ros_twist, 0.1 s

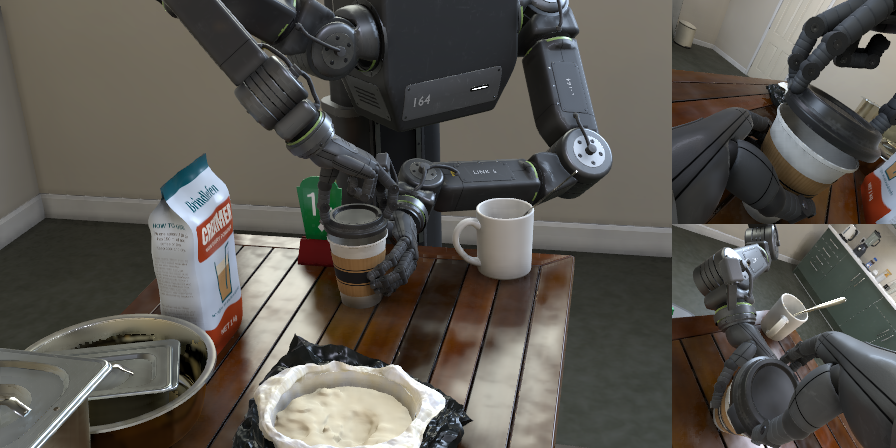R 359 -329 131, -1 0 -100, 31 95 0, 69, tips 12 0 105, 20 81 106, 5 82 106, -8 36 47, -18 36 42. L 358 -326 51, 6 -95 -29, -100 -6 1, 63, tips 13 -2 104, 18 -78 106, 3 -77 105, -10 -75 102, -23 -75 92. Camera 1324 -854 597, -81 42 -40, 48 87 -6

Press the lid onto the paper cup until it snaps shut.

right_twist: {linear: {x: 0.000, y: 0.000, z: 0.000}, angular: {x: 0.00, y: 0.00, z: 0.00}}
right_gripper: {position: 0.054}
right_thumb: {thumb_x: 0.000, thumb_y: 0.000, thumb_z: 0.000}
right_index: {index_x: 0.000, index_y: 0.000, index_z: 0.000}
right_middle: {middle_x: 0.000, middle_y: 0.000, middle_z: 0.000}
right_ring: {ring_x: 0.000, ring_y: 0.000, ring_z: 0.000}
right_little: {little_x: 0.000, little_y: 0.000, little_z: 0.000}
left_twist: {linear: {x: 0.000, y: 0.000, z: 0.000}, angular: {x: 0.00, y: 0.00, z: 0.00}}
left_gripper: {position: 0.048}
left_thumb: {thumb_x: 0.000, thumb_y: 0.000, thumb_z: 0.000}
left_index: {index_x: 0.000, index_y: 0.000, index_z: 0.000}
left_middle: {middle_x: 0.000, middle_y: 0.000, middle_z: 0.000}
left_ring: {ring_x: 0.000, ring_y: 0.000, ring_z: 0.000}
left_little: {little_x: 0.000, little_y: 0.000, little_z: 0.000}
